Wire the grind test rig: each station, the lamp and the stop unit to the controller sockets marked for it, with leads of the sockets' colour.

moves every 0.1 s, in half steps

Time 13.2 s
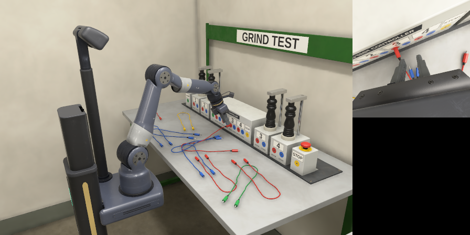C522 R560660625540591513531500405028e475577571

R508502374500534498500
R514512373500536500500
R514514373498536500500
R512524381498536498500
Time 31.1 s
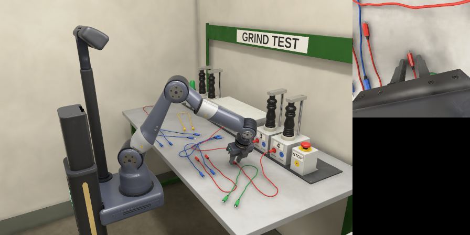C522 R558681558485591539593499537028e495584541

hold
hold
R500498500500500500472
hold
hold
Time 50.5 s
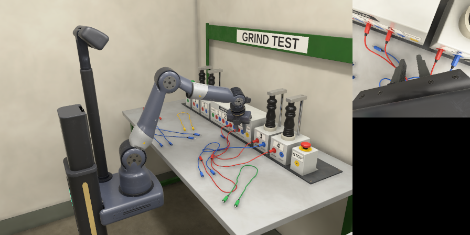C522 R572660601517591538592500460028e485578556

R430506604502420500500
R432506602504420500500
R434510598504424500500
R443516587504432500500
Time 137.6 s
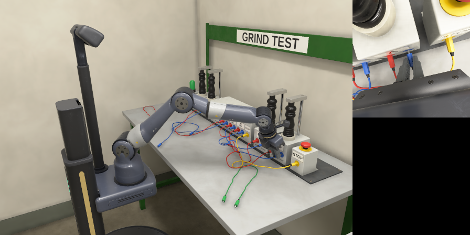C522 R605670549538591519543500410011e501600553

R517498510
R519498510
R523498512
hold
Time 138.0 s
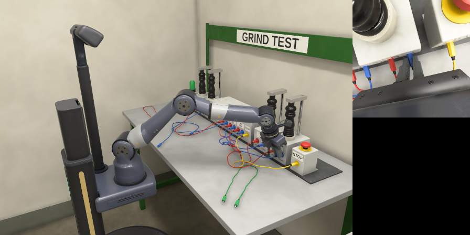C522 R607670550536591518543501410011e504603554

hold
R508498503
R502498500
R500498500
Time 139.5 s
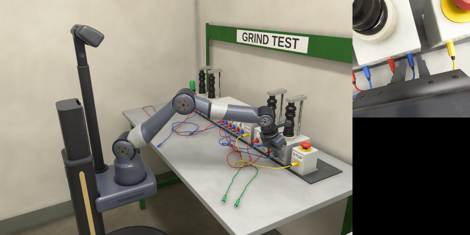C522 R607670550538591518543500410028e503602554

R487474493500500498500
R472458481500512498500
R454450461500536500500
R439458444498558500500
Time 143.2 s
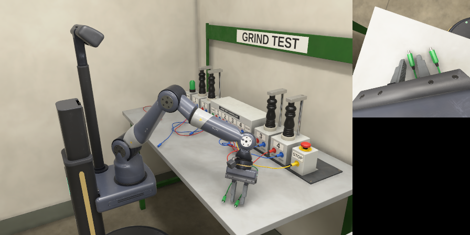C522 R548681483481591462411500545028e490593538

hold
R498500500
R498500500500502500472
hold
hold
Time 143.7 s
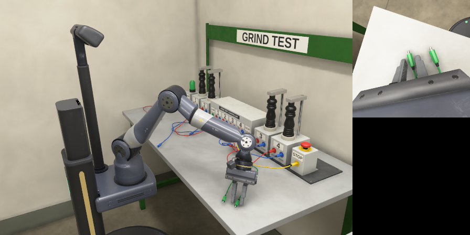C522 R548681483480590462411500546018e490593538

hold
hold
hold
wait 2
R498476502500490500500
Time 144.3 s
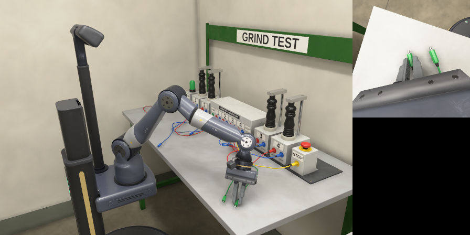C522 R548681483480590462411500546011e490593538

R497448506500476500500
R494424518500452498500
R489414533500428498500
R481416550502416500500
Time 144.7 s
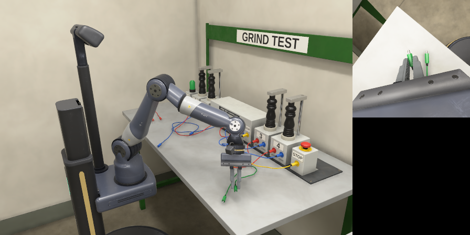C522 R546665488498590457400501505011e479583544

R477424566502414500500
R477434574502414500500
R476436578500410500500
R480444582500410500500
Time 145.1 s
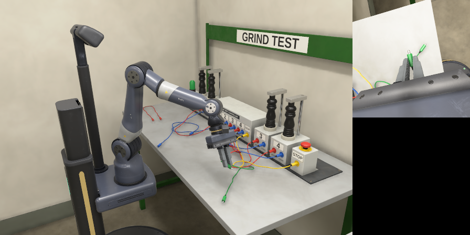C522 R542652502522590463413500450011e457571555

R484450587502412500500
R485456593502412500500
R487462593502412500500
R490468598502410502500
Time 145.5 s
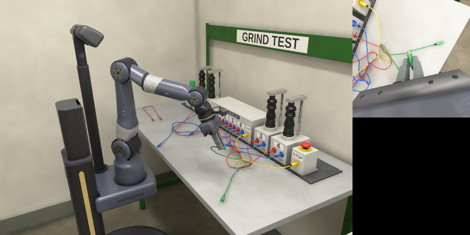C522 R538642524541590487470500405011e441567562

R492472598502412502500
R492476598502412500500
R493478590502418500500
R495480576502436500500
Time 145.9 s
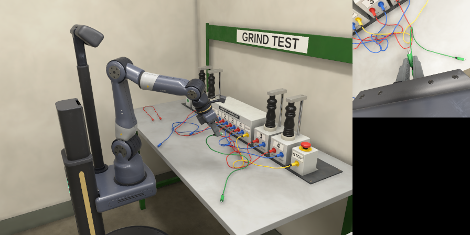C522 R537637542541591510525500403011e436567564

R497486554502456500500
R499494528500478500500
hold
hold
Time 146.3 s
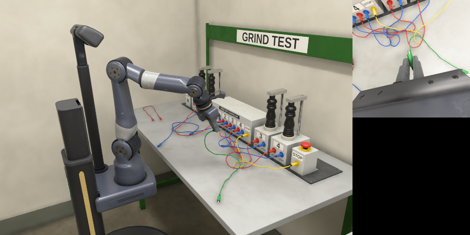C522 R537635550538591519544500410011e436567565

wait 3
R500500498
hold
R500500498
hold
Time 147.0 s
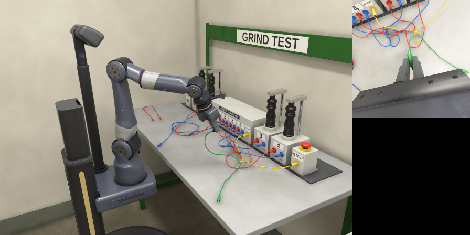C522 R537635549538591519544500410011e436567564

hold
B500501500
B500507500
B500519500
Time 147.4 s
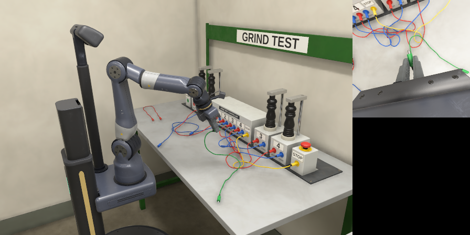C522 R536636550538591519544500410011e436567565

B500534500
B501546500
B501554500
B500560500
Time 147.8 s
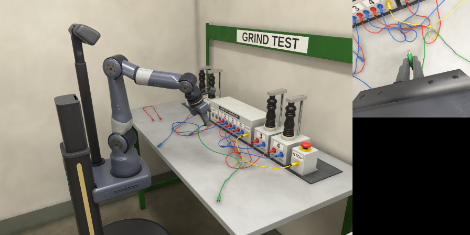C522 R528636567538591519544500410011e428567582

B500561501
B500560501
B501554500
B501545500
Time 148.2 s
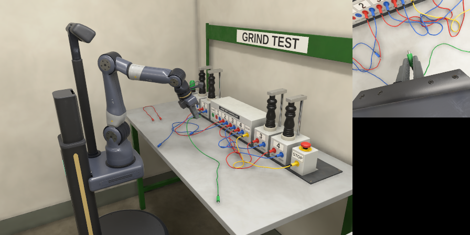C522 R516635592538591518544500410011e416567605

B500535500
B500522500
hold
hold
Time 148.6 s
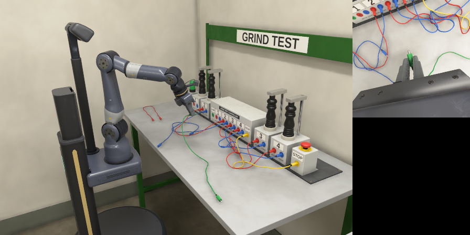C522 R513635600538591518544500410011e412567615

hold
hold
hold
hold
hold
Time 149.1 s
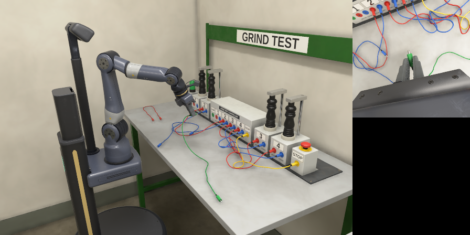C522 R513635599538591519544500410011e412567614

R490498521
R480496544
R467492573
R457490594
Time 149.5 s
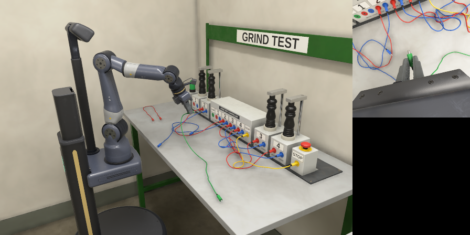C522 R509635608538591518544500410011e406567616

R450490604
R449490608
R451490608500500502500
R451490608
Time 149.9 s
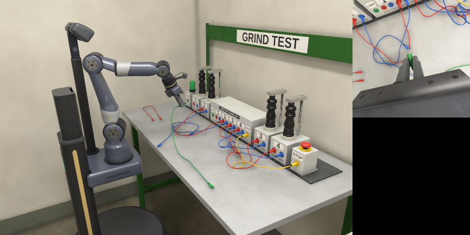C522 R500633628538591518543499410011e393568614

R453494610
R457496610
R461500613
R465502615
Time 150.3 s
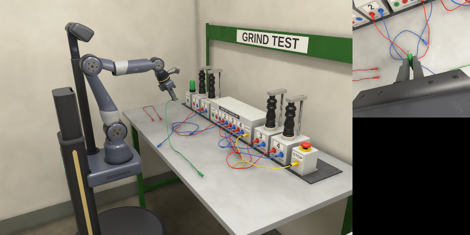C522 R489632656538591518543499410011e392569607

R471506614
R474510618
R478514618500500502500
R483518617
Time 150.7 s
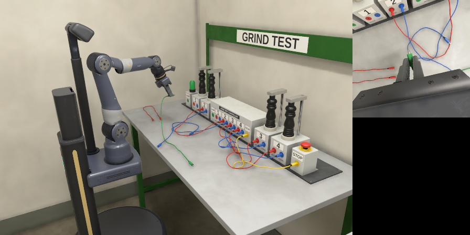C522 R483633677538591518543500410011e403567610

R488522619
R493526618
R497530616
R501530615
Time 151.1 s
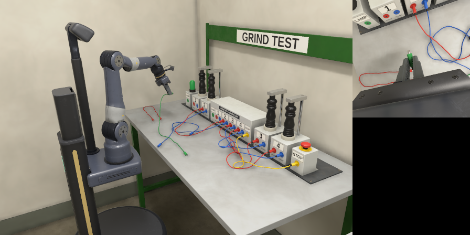C522 R481638703537591517543500410011e415568626

R505534615
R507538615
R511542610
R518546604
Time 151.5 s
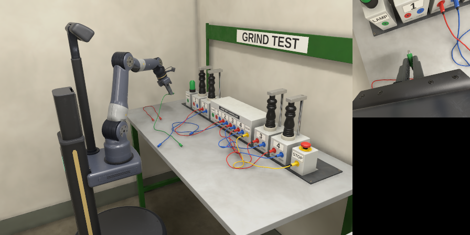C522 R482647731537591517543500410011e424574648

R529556593
R542566584
R553574572
R557572554500500500500
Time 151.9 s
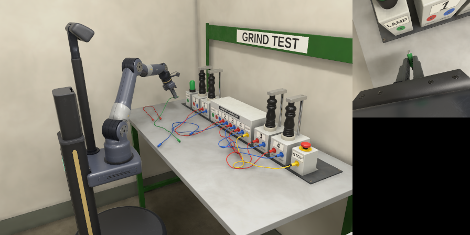C522 R489659748537591517543500410011e433586667

R549556535
R536538520
R520518506
hold
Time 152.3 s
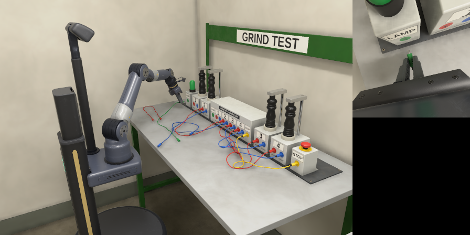C522 R498671756537592517543499410011e438595674

hold
hold
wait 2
R498496496
R498494496
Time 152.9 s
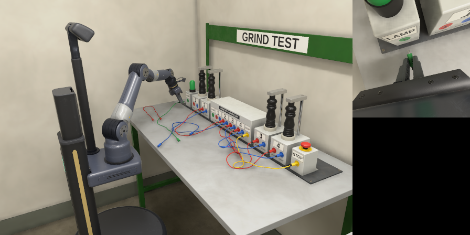C522 R498670756537591517543500410011e438594674

hold
hold
hold
R516496506502500498500
R529496515
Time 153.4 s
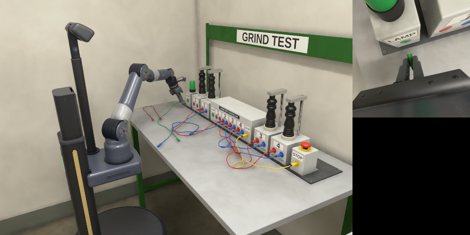C522 R499670756537591518543500410011e439595674

R529498515502500498500
R519498508
R518498506
R518498506
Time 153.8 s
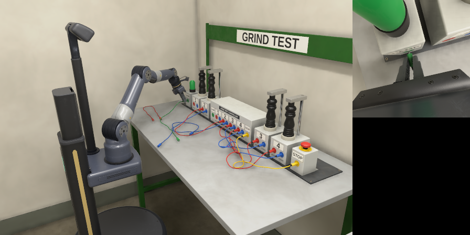C522 R505670759538591518543500410011e442599676

R519498508
R523498508
R517498508
R514498505
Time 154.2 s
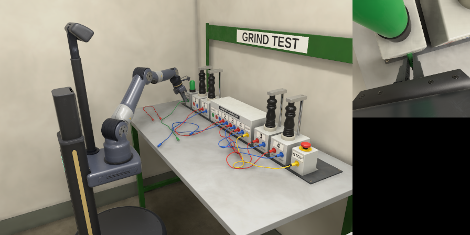C522 R506670759536592517543500410011e443601678

R508498503
R500498500
R500498498
R500498498
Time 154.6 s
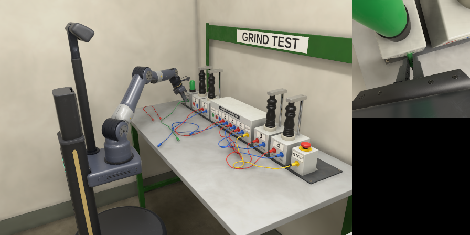C522 R506670759538591518543500410011e443600677

hold
hold
R502498498500500500517
hold
hold
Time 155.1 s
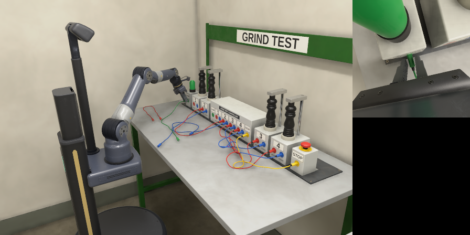C522 R507670760537591518543500410021e443600677

hold
hold
hold
R493486493
R483468488502502500500
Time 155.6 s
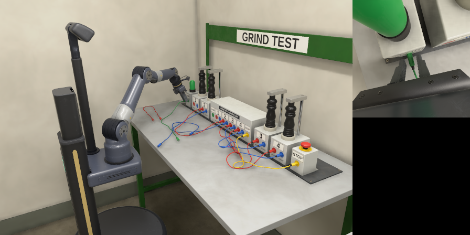C522 R506668759538591518543500410028e443600677

R475454465502510500500
R472450433500522500500
R475460405498534498500
R483482386498542500500
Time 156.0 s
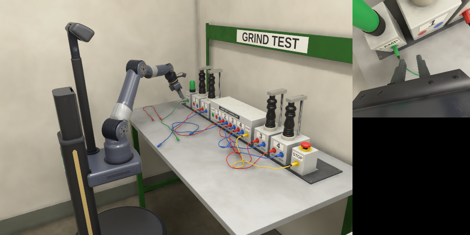C522 R500660744541591511525500403028e437589667

R488500376500546500500
R492506375500548500500
R490506372500548500500
R492506373498548500500
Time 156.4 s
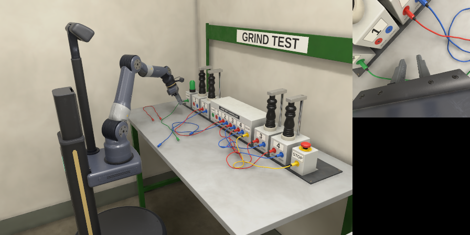C522 R498661717542591497491501400028e431579654

R492506375498546500500
R492506373498548500500
R492506375500548500500
R492506377500548500500
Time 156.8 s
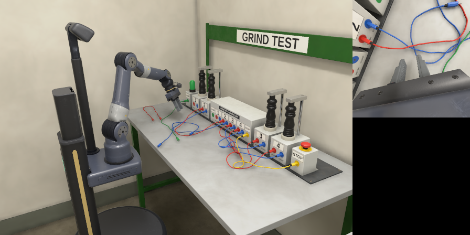C522 R496663690539591482457501410028e428573642

R492506375498548500500
R492506377498546500500
R492506377498546502500
R494504377500546502500
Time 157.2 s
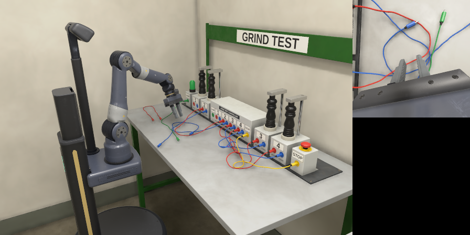C522 R494664663530591470428500430028e424570632

R494506379500546500500
R492506379498546500500
R492508381498546500500
R493514385498542500500
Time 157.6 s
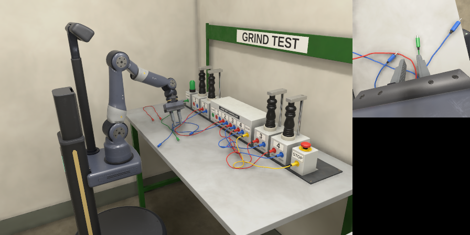C522 R493666640519591462411500455028e421568624

R495522409498534500500
R497530445500522500500
R498528476500512500500
R501514492
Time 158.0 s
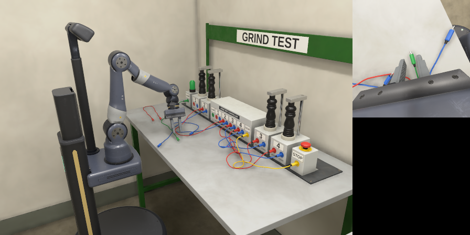C522 R491672627512591459404500473028e423568622

hold
hold
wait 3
R500502500
hold
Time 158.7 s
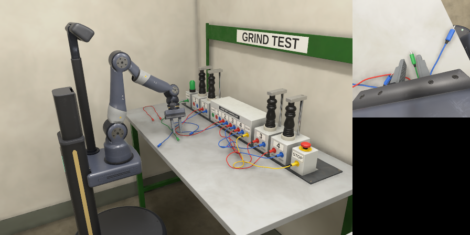C522 R492672627512590459404500472028e424568623

R500500500
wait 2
R500518500500498500500
R498536498
R498540498
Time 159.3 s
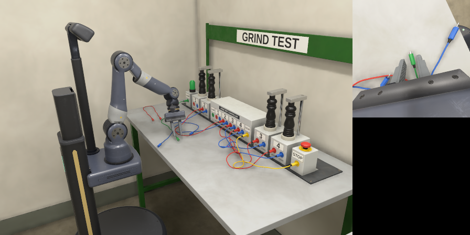C522 R492677627512590459404500472028e426569624

R500534500
R500524500
R500512498
R498504498
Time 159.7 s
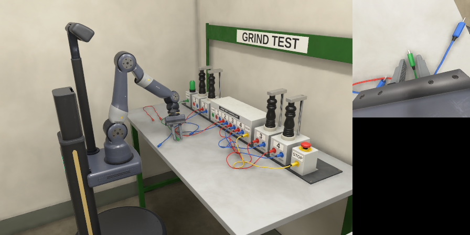C522 R492682627512590459404500472028e430570626

hold
hold
R500500500500500500472
hold
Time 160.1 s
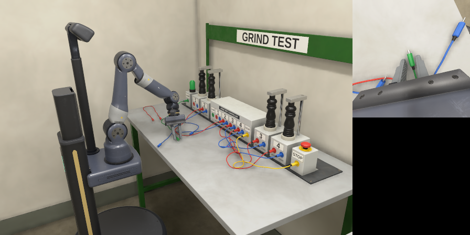C522 R492682627512590459404500472024e430570626

hold
hold
hold
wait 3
R500476500500492500500
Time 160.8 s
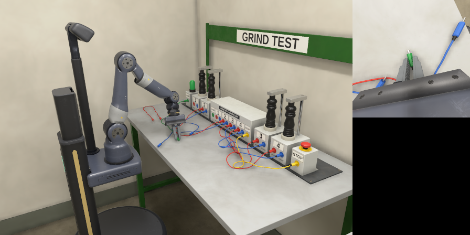C522 R492681627512590459404500471011e430570626

R504448504500482500500
R515418515500460500500
R529402529500438502500
R544400546500424502500
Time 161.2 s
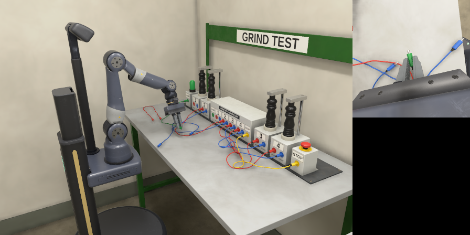C522 R496663632525590466420500440011e418567620

R558412564500420500500
R566438587502416500500
R567466601502416500500
R564492609500420500500
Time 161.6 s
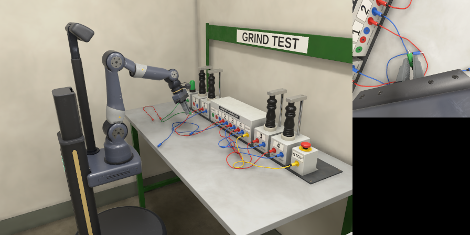C522 R510651651540591487470500405011e417567620

R562512609500420498500
R564532605502418500500
R569548593502420500500
R573564571502434500500
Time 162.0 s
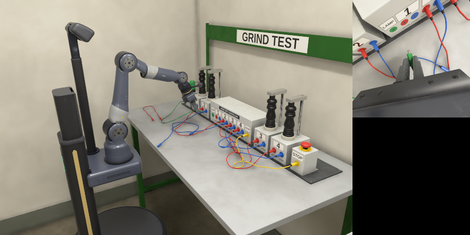C522 R524659672541591511527499404011e430570628

R571572551502448498500
R557560530502472498500
R536542518
R517524508
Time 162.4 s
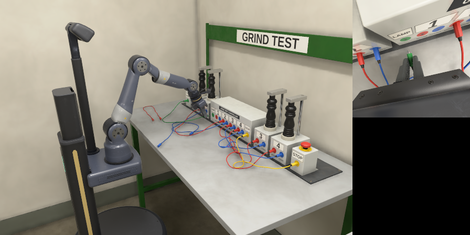C522 R535670679539590519544500410011e445577635

R504508500500500500500
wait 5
R498498498
hold
hold
hold
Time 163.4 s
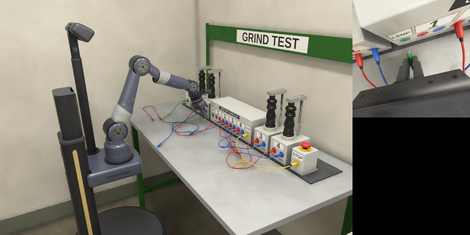C522 R535671679539590519544500410011e446577635

R514496505
R527494513
R527498513
R519498508
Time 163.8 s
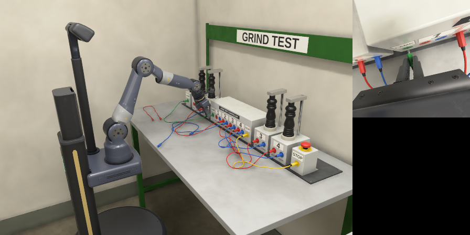C522 R540670681539590518544500410011e449579637

R517498508
R517498508
R519498508
R525498510
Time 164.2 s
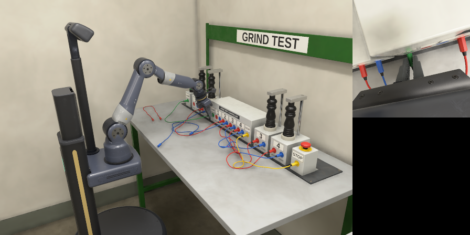C522 R543670682537591518544500410011e452581638

hold
hold
R508498503
R502498500
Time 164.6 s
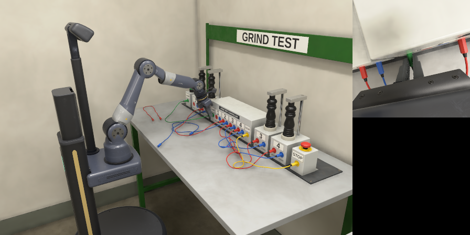C522 R543670683537591518544500410011e453582638

R500498498
hold
hold
R502498500500502500517
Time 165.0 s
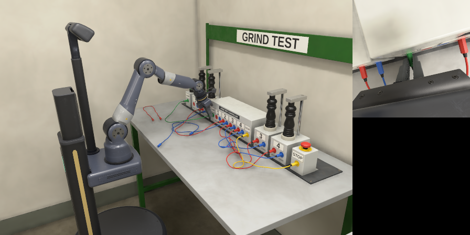C522 R543670683538591518544500410011e452581638

hold
hold
R498498498
R490486495
